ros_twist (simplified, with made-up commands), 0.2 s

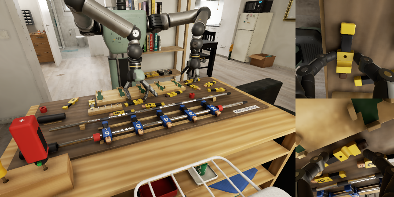R 540 -57 41, 26 -7 -96, 35 94 2, 61, tips 0 -38 145, 23 103 129, 0 41 146, -23 103 129. L 403 382 30, 0 1 -100, 100 -1 0, 29, tips 0 25 145, 23 -103 129, 0 -22 146, -23 -103 129. Base. Camera 1250 -247 424, -83 29 -47, 34 94 -2

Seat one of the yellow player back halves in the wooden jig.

right_twist: {linear: {x: 0.002, y: 0.000, z: 0.036}, angular: {x: 0.00, y: 0.00, z: 0.00}}
right_gripper: {position: 0.038}
right_thumb: {thumb_x: 0.000, thumb_y: 0.038, thumb_z: -0.004}
right_index: {index_x: 0.000, index_y: -0.024, index_z: 0.017}
right_middle: {middle_x: 0.000, middle_y: -0.061, middle_z: -0.012}
right_ring: {ring_x: 0.000, ring_y: -0.024, ring_z: 0.017}
left_twist: {linear: {x: 0.001, y: 0.002, z: 0.001}, angular: {x: 0.00, y: 0.00, z: 0.00}}
left_gripper: {position: 0.011}
left_thumb: {thumb_x: 0.000, thumb_y: -0.039, thumb_z: -0.015}
left_index: {index_x: 0.000, index_y: 0.023, index_z: 0.018}
left_middle: {middle_x: 0.000, middle_y: 0.058, middle_z: -0.015}
left_ring: {ring_x: 0.000, ring_y: 0.023, ring_z: 0.018}
cmd_vel: {linear: {x: 0.000, y: 0.000}, angular: {z: 0.00}}
